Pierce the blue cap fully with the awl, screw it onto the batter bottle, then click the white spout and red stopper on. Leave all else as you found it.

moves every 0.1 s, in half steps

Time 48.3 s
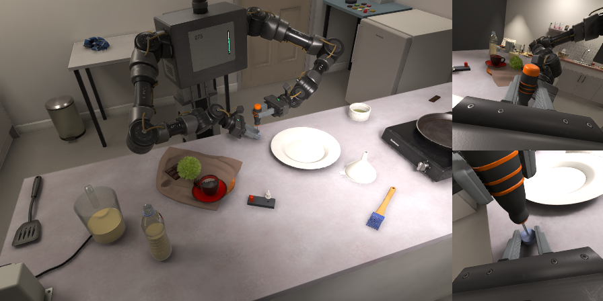C538 R524695524584554503503500400029e416656476 L520667522415500447447500585030e614640607

L509448491511492496500e516452499
L526452480519486493500e518444501
R500500502500500500517 L542466468528482490500
R500500500 L555478460532480489500
L561488461532480489500
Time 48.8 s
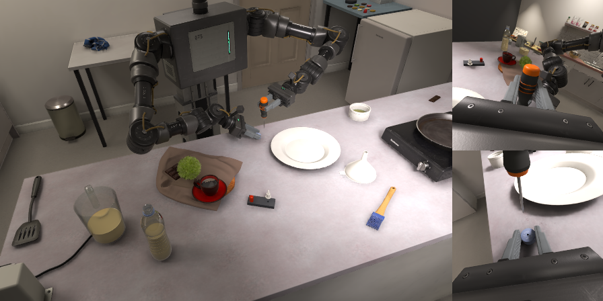C538 R524695524584554503503500400029e416656476 L526656517422514440438490578030e619627607

R500496500499500504500 L567496464530478489500
R500492502499500508500 L568498468530478489500
R499494504499500518500 L573500471532478489500
R499500504500500528500 L577502474532480489500
R498502500499500534500 L577506476532480489500
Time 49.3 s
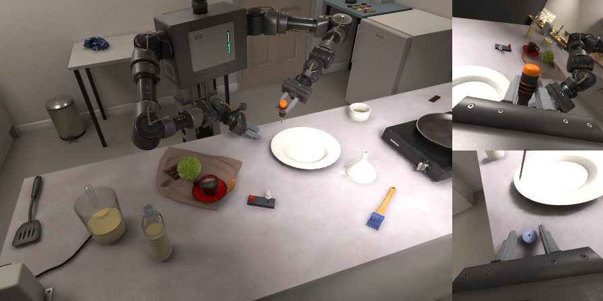C538 R524694525577563503503500400046e427645471 L546656508438542434422476558030e620613607

R498504498498500538500 L578510480532478489500
R496504497497500542500 L577510484530478487500
R496502497497500544500 L579510486530480487500
R496502497497500542500 L579512486532480489500e495450479
R496502499499502542500 L581516489532478489500e490452472
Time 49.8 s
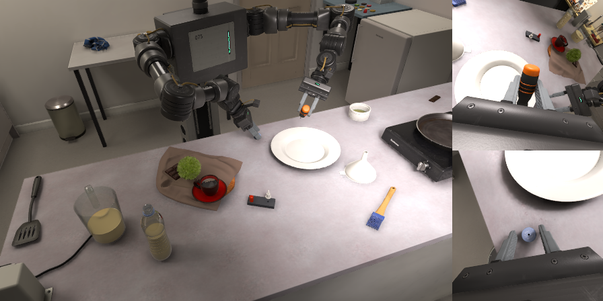C538 R524694524552585502504500400046e456617471 L566658504455565439411471535030e620602604

R496502499499502542500 L582518491532478487500
R496502499497500542500 L582520493532478487500
R498502500498498540500 L584522495532480489500
R498502502498500540500 L583528499532480489500
R496504501498500538500 L583530501532478487500
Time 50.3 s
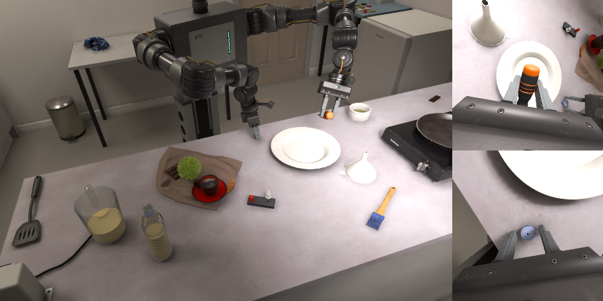C538 R523695524522598500503500400046e474605481 L586663502471582451404473512030e617593595

R494506499499500534500 L581534503530478487500
R494508499500500522500 L579538502530480487500
R496508501500500512500 L578544504532480487500
R498506500 L572552507532478489500
R500502500500500502481 L565560508532478489500
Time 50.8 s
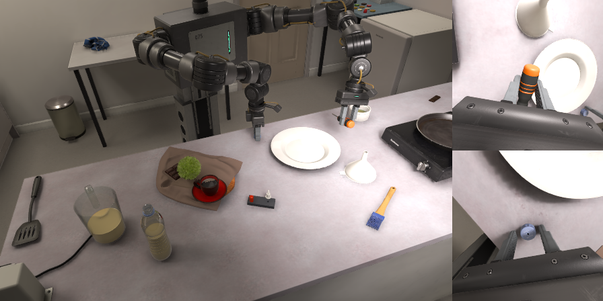C538 R522697524500600500503500400046e481604487 L608674503488596475402484485030e610592581

L555570511532480487500
L543576511530480487500
L527574508526482488500
L513564506520488491500
R498500500500500500497 L504550503511494496500
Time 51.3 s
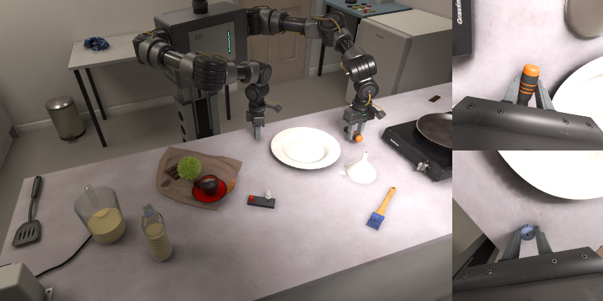C538 R522697524500600500503500400029e481604487 L618690505499600497405498468030e598602562

L502536502504498499526
L500518502
hold
L500500500
R500500500
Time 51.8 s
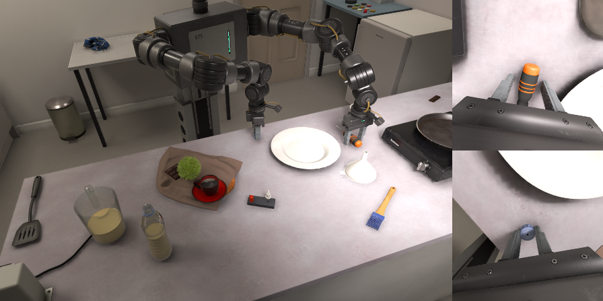C538 R522697524500600500503500400029e481604487 L618697506500600500406500466056e596605560

hold
hold
hold
R500492500e502480502 L500488500
R500480500e502462502 L500476500
